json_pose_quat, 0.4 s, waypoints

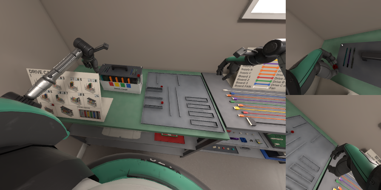R 609 -274 236, 0 -1 -100, 96 27 -1, 28, tips 15 25 124, 24 68 125, 7 68 126, -10 40 66, -21 39 60. L 515 477 185, 0 0 -100, -65 -76 0, 16, tips 15 -31 125, 24 -63 126, 7 -62 126, -10 -40 66, -22 -39 59. Base. Head 17 49. Camera 85 23 571, 61 19 -77, 28 -96 -1
{"right": {"position": [0.609, -0.274, 0.236], "rotation": [0.002, 0.606, 0.796, -0.005], "gripper": 0.028, "thumb": [0.015, 0.025, 0.124], "index": [0.024, 0.068, 0.125], "middle": [0.007, 0.068, 0.126], "ring": [-0.010, 0.040, 0.066], "little": [-0.021, 0.039, 0.060]}, "left": {"position": [0.515, 0.477, 0.185], "rotation": [0.001, -0.939, 0.344, -0.002], "gripper": 0.016, "thumb": [0.015, -0.031, 0.125], "index": [0.024, -0.063, 0.126], "middle": [0.007, -0.062, 0.126], "ring": [-0.010, -0.040, 0.066], "little": [-0.022, -0.039, 0.059]}, "base": [0.000, 0.000, 0.000], "head": [0.288, 0.849]}

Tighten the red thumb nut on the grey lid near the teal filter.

{"right": {"rotation": [0.002, 0.605, 0.796, -0.005], "index": [0.024, 0.067, 0.125], "little": [-0.021, 0.039, 0.059]}, "left": {"position": [0.515, 0.477, 0.183], "rotation": [0.004, -0.998, 0.056, 0.002], "gripper": 0.000, "thumb": [0.015, -0.032, 0.124], "index": [0.024, -0.054, 0.126], "middle": [0.007, -0.056, 0.125], "little": [-0.021, -0.039, 0.059]}, "head": [0.287, 0.847]}
